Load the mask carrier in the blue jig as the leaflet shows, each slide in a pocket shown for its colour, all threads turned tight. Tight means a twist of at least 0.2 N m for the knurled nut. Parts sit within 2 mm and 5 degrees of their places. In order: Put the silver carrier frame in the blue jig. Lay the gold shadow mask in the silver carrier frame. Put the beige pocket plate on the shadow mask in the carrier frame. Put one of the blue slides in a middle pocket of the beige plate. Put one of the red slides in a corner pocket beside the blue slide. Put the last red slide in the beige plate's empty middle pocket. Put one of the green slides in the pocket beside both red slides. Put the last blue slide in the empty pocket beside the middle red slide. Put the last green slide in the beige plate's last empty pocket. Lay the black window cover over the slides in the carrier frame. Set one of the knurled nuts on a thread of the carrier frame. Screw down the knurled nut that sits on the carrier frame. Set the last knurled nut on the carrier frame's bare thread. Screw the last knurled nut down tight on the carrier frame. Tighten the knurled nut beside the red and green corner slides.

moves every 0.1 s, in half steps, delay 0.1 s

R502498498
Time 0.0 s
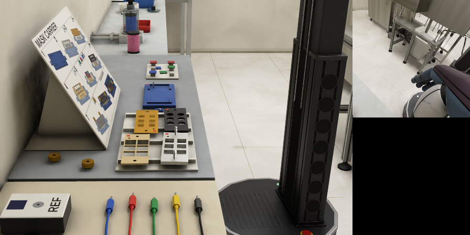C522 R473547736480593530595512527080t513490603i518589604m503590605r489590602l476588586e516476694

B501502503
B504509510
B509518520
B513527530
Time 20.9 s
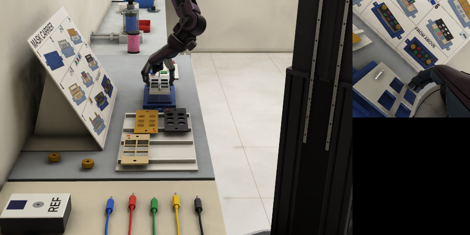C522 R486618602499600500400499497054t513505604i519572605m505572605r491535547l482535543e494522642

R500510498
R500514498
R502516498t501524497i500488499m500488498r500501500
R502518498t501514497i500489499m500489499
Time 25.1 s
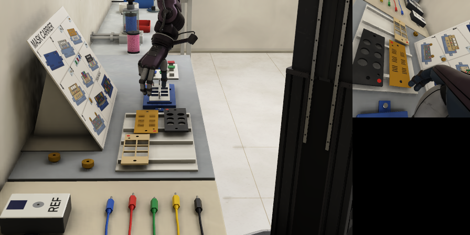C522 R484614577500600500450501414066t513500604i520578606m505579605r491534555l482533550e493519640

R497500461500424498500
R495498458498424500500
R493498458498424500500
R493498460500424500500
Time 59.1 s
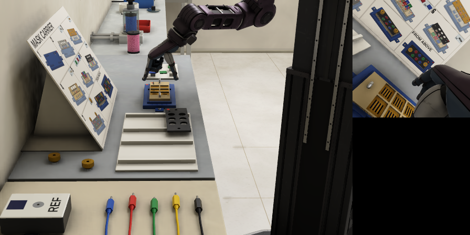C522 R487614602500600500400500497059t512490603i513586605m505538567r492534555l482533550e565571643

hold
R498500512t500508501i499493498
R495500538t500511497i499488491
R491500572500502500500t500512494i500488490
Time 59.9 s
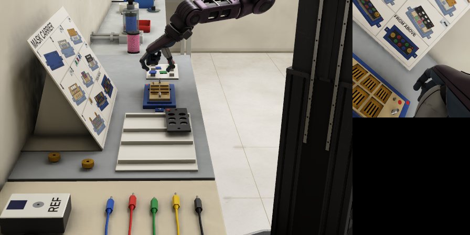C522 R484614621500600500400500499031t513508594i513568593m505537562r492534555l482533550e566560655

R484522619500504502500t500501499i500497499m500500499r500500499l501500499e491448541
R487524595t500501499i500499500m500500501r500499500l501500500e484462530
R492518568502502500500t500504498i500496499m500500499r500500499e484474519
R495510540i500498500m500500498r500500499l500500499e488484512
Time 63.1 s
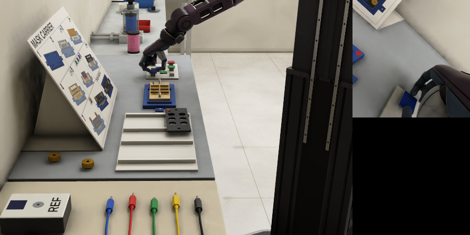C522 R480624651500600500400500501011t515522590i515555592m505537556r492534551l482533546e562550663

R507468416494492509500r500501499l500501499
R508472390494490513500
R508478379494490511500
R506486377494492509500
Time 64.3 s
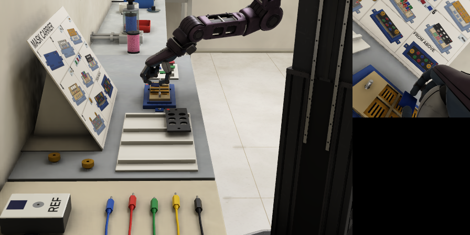C522 R483620602491599494401490493011t515522590i515555592m505537556r492535550l482534545e570573639

hold
hold
hold
R500500498493500503500
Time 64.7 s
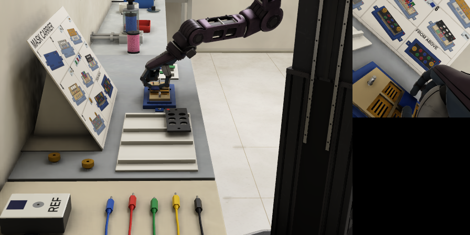C522 R483623602491599494401490493011t515522590i515555592m505537556r492535550l482534545e570573638

R500500500487500504500
R502500502487500504500
R500500500489500504500
R500504498491502503500
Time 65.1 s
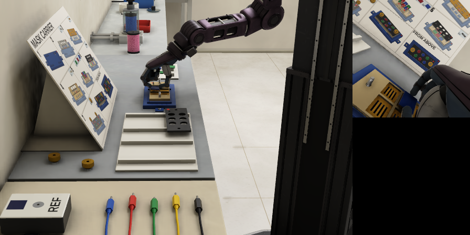C522 R483623602488598486401487494011t515522590i515555592m505537556r492535550l482534545e571572640

R500506498t499501499i500496498
R500504498500500500500t500501500i500499500
Rt500499500i500501500
Rt500496500i500504500
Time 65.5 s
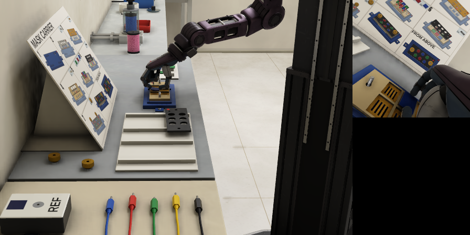C522 R483624602487598484401486494011t515522591i515555592m505537556r492535550l482534545e571572640

Rt500494500i500506500
Rt499495500i499506500m500500503r500500502l500500501
Rm500500504r500498503
Ri499502499m500500505
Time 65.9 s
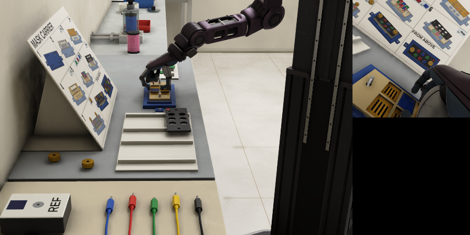C522 R483624602487598484401486494019t515517591i514561592m505537557r492535550l482534545e571572640

Rr500499503l500500501
Rm500500502l500500501
Rl500500501
Rm500500501r500500501l500500501
Rr500500501l500500501
Rl501499503
R500488498
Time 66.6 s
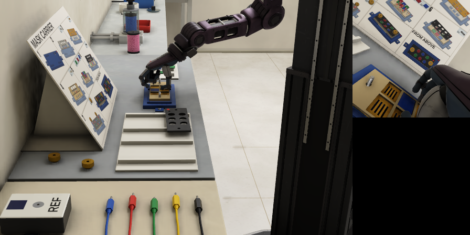C522 R483624602487598484401486494021t514516591i514563591m505536562r492533555l482534547e571572640

R500466498
R500458520l500500501
R498464557503500496500
R495478593505500495500e486438577
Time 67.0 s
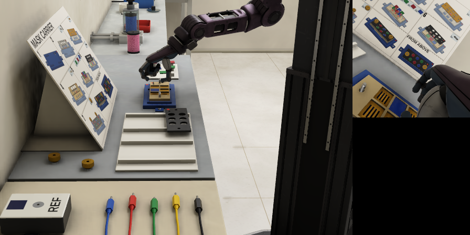C522 R483618605488598484401487494021t514516591i514563591m505536562r492533555l482533550e571570642

R493490615507500495500e483426584
R495500629509500496500e481418580
R494504631509500494500e477416571
R494506631509500494500e468414563
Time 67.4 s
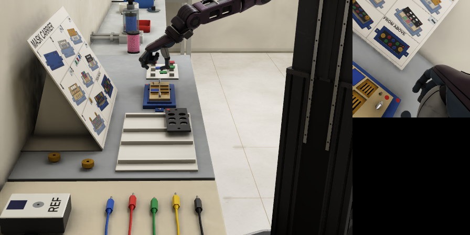C522 R482616629492599489401491494021t514516591i514563591m505536562r492533555l482533550e568556658

R492508631509500494500e467426549
R495510629507500493500e467440535
R495510629507500493500e458448527
R494508625509500496500e462464518
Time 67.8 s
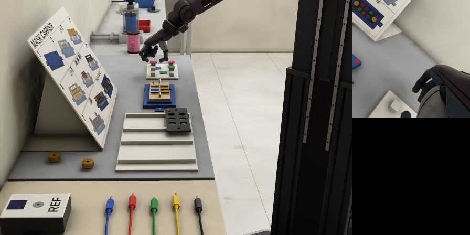C522 R481618657497600494400496493021t514516591i514563591m505536562r492533555l482533550e562540669

R494506613509500496500e480500500
R496504587507500497500e497534485
R499504559504500499500e502544480
R500504533502500498500e499532484
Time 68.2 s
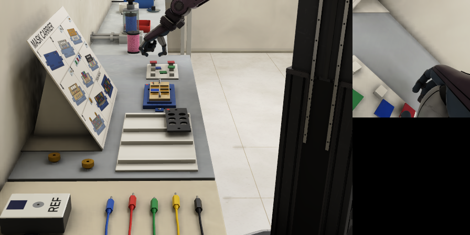C522 R479619678499600499400499493021t514516591i514563591m505536562r492533555l482533550e557539670

R500502512e495516493
Re498506498
hold
hold
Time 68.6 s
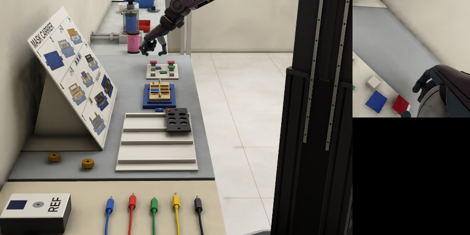C522 R479620682500600499400500493021t514516591i514563591m505536562r492533555l482533550e557543668

R500510498e498518489
R500522498e496536479
R499526496e494534479
R499522494e492522486
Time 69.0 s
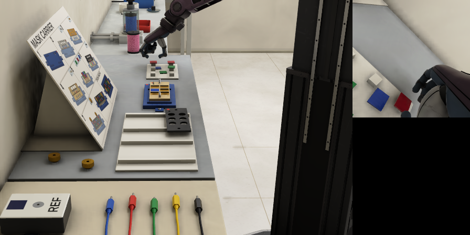C522 R480623682500600499400500493021t514516591i514563591m505536562r492533555l482533550e557546666

R501516496e493514493
R501510496t501505500i501495500e495510493
R500504498
hold
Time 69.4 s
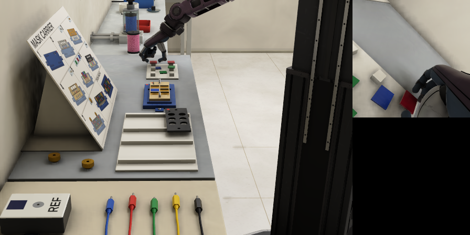C522 R479626682500600499400500493020t514517591i514562591m505536562r492533555l482533550e556549664

Ri500495500
Rt500501500i500495500
Rt500502500
Rt499499500i500499500
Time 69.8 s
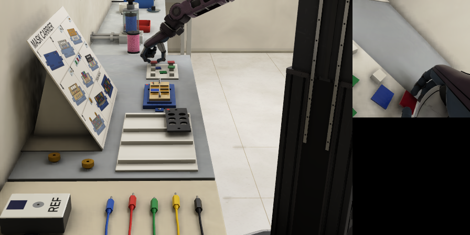C522 R479626682500600499400500493012t515521591i514555592m505536562r492533555l482533550e556550664

R501500496t500502499i501498499m500500499r500501499l500500499
Rm500500497r500500498l500500498
Rt500504499i500496499r500500497
Ri500496499m500500497l500500498
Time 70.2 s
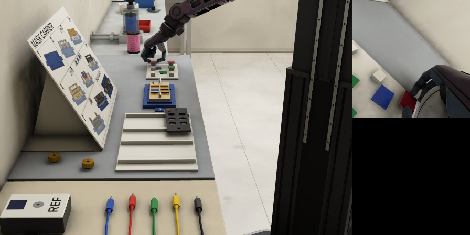C522 R479626682500600499400500493011t514522590i515555591m505537560r492534554l482533549e556550664

Rm500500497r500500498l500500498
Rr500501498
Rm500500498l500501498
R501490496
